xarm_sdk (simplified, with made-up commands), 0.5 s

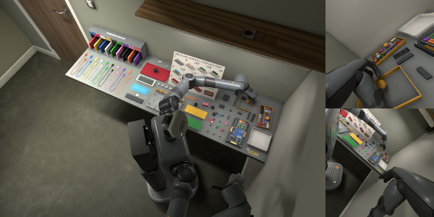R 276 -317 1179, -4 -24 -97, 65 73 -21, 96, tips 17 -13 122, 29 106 123, 6 107 125, -18 107 121. L 688 287 827, 0 0 -100, -84 54 0, 17, tips 17 -23 107, 26 -69 109, 6 -44 75, -13 -40 66. Base. Camera 14 -427 2304, 2 48 -88, 98 -20 -8
right.set_servo_cartesian([276.3, -317.1, 1179.4, -168.0, 7.4, 139.6])
right.set_gripper_position(850)
right.move_thumb(16.9, -12.7, 121.9)
right.move_index(29.1, 106.0, 123.5)
right.move_middle(5.6, 107.0, 124.6)
right.move_ring(-18.0, 106.8, 121.1)
left.set_servo_cartesian([688.2, 286.9, 826.6, -179.9, 0.0, -123.0])
left.set_gripper_position(151)
left.move_thumb(16.9, -23.0, 107.2)
left.move_index(26.0, -69.3, 109.2)
left.move_middle(5.6, -43.8, 74.6)
left.move_ring(-13.1, -40.2, 66.3)
base.move(0.0, 0.0, 0.0)

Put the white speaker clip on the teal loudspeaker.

right.set_servo_cartesian([276.1, -317.2, 1179.4, -168.0, 7.4, 139.6])
right.move_thumb(16.8, -12.7, 121.9)
right.move_index(29.1, 105.9, 123.5)
left.set_servo_cartesian([687.8, 287.6, 823.5, -179.9, 0.1, -123.0])
left.set_gripper_position(113)
left.move_thumb(16.9, -27.0, 108.2)
left.move_index(25.0, -64.3, 109.2)
left.move_middle(5.6, -43.8, 74.7)
left.move_ring(-13.2, -40.0, 65.8)
